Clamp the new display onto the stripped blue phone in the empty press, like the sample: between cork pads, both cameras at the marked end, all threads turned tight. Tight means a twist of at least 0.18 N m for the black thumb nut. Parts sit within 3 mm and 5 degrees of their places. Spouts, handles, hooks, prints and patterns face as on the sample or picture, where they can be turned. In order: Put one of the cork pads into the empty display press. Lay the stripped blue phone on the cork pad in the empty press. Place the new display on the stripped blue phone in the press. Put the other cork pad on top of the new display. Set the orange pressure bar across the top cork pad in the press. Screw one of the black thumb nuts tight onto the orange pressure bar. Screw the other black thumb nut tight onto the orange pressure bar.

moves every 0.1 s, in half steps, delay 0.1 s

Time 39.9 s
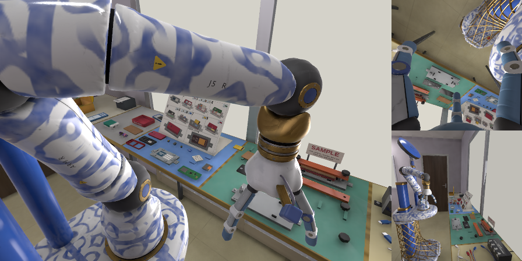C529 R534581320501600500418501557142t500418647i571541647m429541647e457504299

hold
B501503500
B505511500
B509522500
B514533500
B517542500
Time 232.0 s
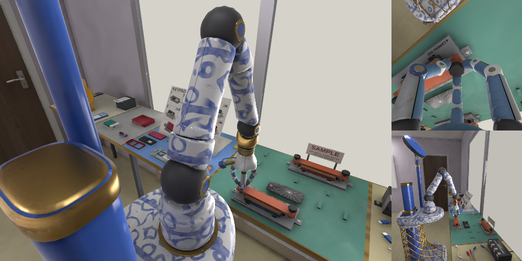C529 R545640403500600500531500595022t500481646i516510646m484511646e517504378

R498496499500610500500
R498496499500610500500
R498496499500610500500
R498496499500608500500
R498496499500608500500i465478470m535477470
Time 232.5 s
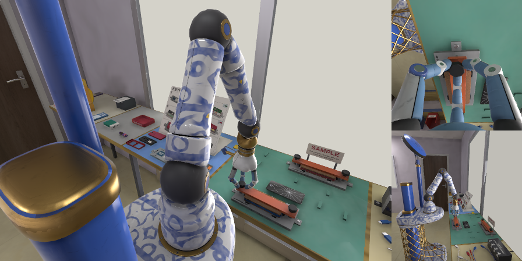C529 R545640403500600500597500523022t500481646i516510646m484511646e511505383

R498496499500610500500
R498496499500612500500
R497496498500610500500
R496496499500610500500
R497496501500610500500e462514525
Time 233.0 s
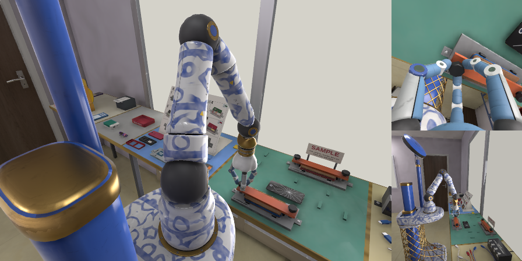C529 R545640403500600501570500428022t500481646i516510646m484510646e505507389

R497496501500608500500
R497494501500608500500
R498494499500610500500
R497494501500610500500
R497494501500608500500
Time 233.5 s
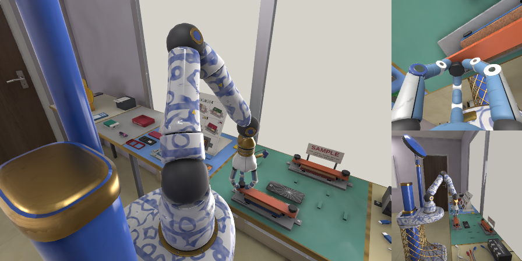C529 R544640403500600500476500403022t500481646i516510646m484510646e496512396

R497494501500602500500
R497494501500566500500
hold
hold
hold
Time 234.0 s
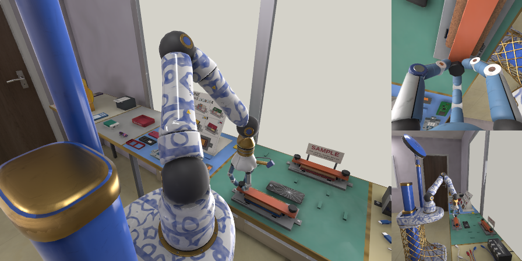C529 R544640403501600500425500433022t500480646i517509646m485510646e490516400

R500500500500500500500
Rm533476470
hold
hold
R500500500500500500500
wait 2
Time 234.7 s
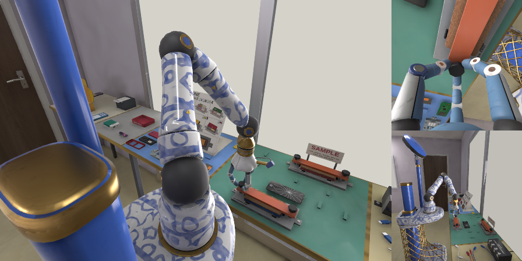C529 R544640403501600500425500434022t500481646i516510646m484510646e490516401

hold
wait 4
R500496500500492500500t500525486i470481478m529480478
R500494500500482500500t500510496i487492494m512491494
R497494501500476500500t500499500i501500500m500501500
R499494502500470500500t500499500m499501500
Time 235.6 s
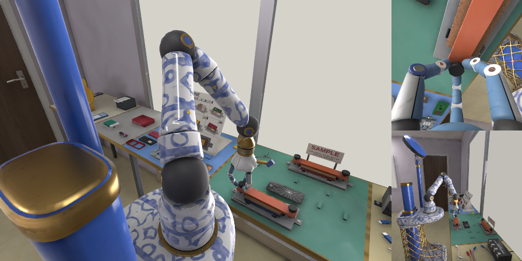C529 R544640403501600500431500428024t500479647i517510647m483510647e490516400

R500496500500456500500t500499499i501501499
R500498500500440500500t500499499i501500499m499501499
R500498500500418500500t500496499i504502499m496502499
R500498500500402500500t500492500i507503500m493504500
R500500500500396500500t500494500i507503499
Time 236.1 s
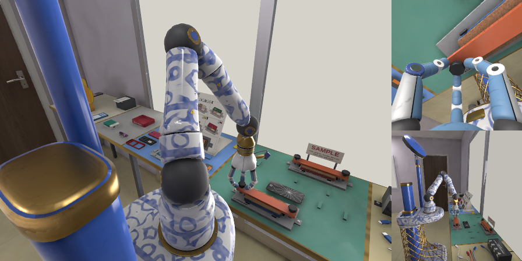C529 R544639403501600500480500402032t500476646i521512646m480512646e494512396

R500500500500396500500i504502500
R501500498499396502500
R501500498499394502500
R500500500500394500500
R500498500500396500500
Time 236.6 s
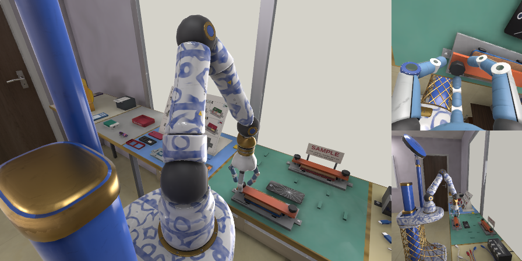C529 R544639403500600500570500429043t500471646i526515646m475515647e503508389

R500498500500394500500e521492483
R500500500500394500500
R500500500499394502500
R500500500499394502500
R500500500500394500500
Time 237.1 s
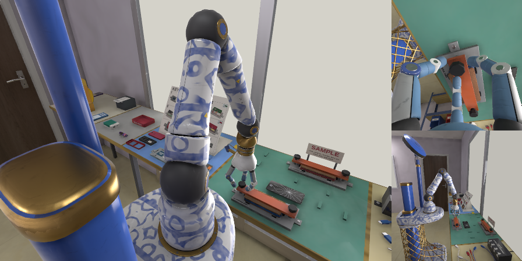C529 R544639403500600500598500519043t500471646i526515646m475515647e509505384

R500500500502396501500
R502498501499394502500
R502498501499396502500
R500500500500396500500
R500500500500394500500
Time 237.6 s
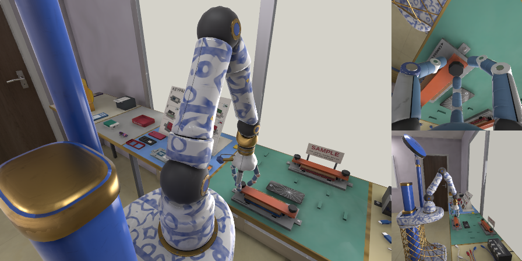C529 R544639403500600500539501592043t500471646i526515646m475515647e516504379

R500500500500394500500
R500500500500394500500
R500500500500396500500
R500500500499396502500
R500500500499394502500
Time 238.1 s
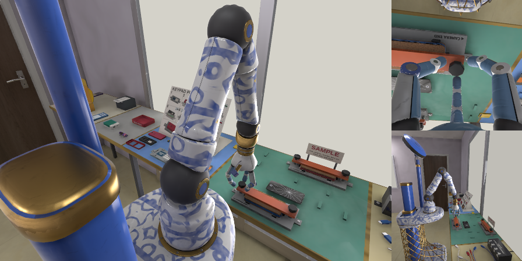C529 R544639403500600500444501583043t500471646i526515646m475515647e521504375

R500500500500396500500e514500485
R500498500502394501500
R500498500500396500500
R501500498500396500500
R500500500499396502500
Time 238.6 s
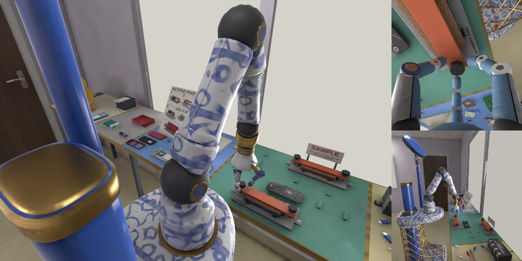C529 R545639403501600500400501500043t500471646i526515646m475515647e526504370

R500500500499396502500
R500500500502402501500
R500500500502438501500
R500500500
R500500500500498500500
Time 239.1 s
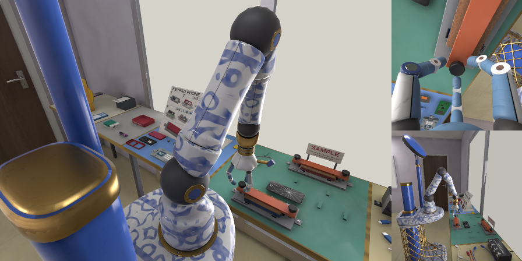C529 R545639403500600500428500431043t500471646i526515646m475515647e532505366

hold
R500500500t500502500i498499500m502498500
R500500500500504500500t500504500i496498500m504497500
R500500500500510500500m504497500
R500500500500522500500t500504500i496498500m505497500
R500500500500538500500t500504500i496498500m505498500
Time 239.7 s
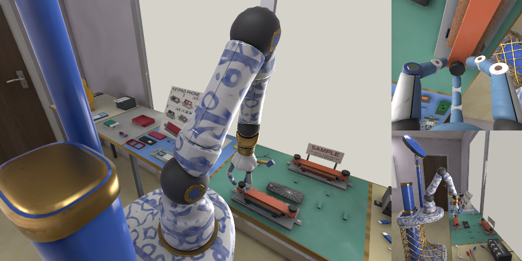C529 R545639404500600500426500433036t500474646i523514646m478513647e532505366

R500498500500568500500t500504500i496498500m505498500
R500498500498594499500t500504500i496498500m505497500e471494522
R500500500498606499500t500504500i496497500m505497499
R500500500501610498500t500499500i496497500m500499499
R500500500501610498500t500511495i486492493m514490492
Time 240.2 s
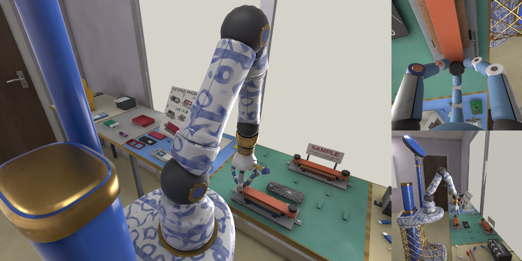C529 R545639404500600500400500494027t500478647i519511647m483511647e527505370

R500500500500610500500t500522488i473485482m527482481
R500500500500610500500t500531481i465480470m536477469
R500498500500610500500t500530482i465481472m535478470
R500498500500610500500
R498498499500610500500i466482473m534478471
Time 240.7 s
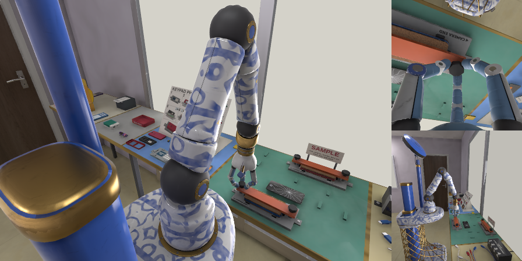C529 R545640404500600500443500582022t500480645i517509646m485510646e522504374

R498498499500608500500
R498498499500608500500
R498498499500608500500
R498498499500610500500
R498498499500612500500e473502523
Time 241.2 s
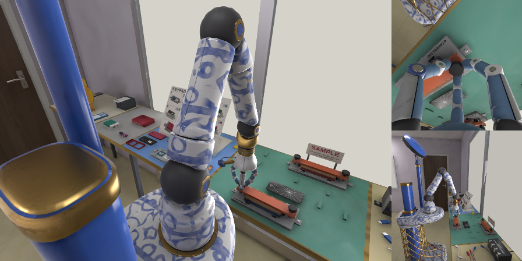C529 R545640403500600500540500592022t500480645i516510646m485511646e517504379

R497498501500610500500
R497498501500608500500
R497498501500610500500t500528483m534476471
R497498501500608500500
R497498501502608501500
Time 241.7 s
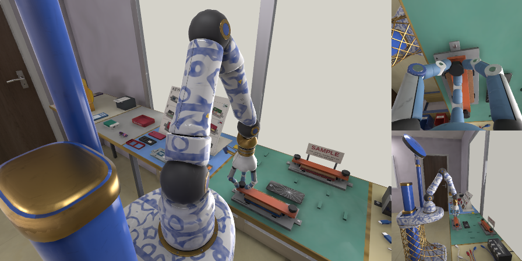C529 R545640403500600500599500512022t500480645i516510646m485511646e510506385

R497498501502608501500
R497498501500610500500
R497498501500608500500
R497496501500610500500e462514525
R497498501500610500500
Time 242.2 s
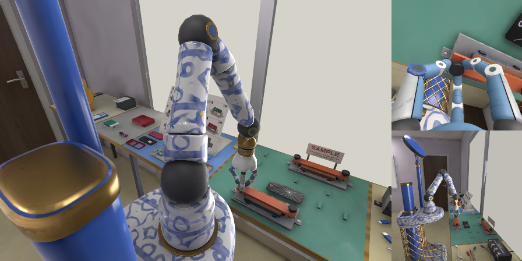C529 R545640403500600500563500423022t500480645i516510646m485511646e503508390

R497498501500608500500
R497496501500608500500
R499496502500610500500
R499498502500610500500
R499496502500602500500
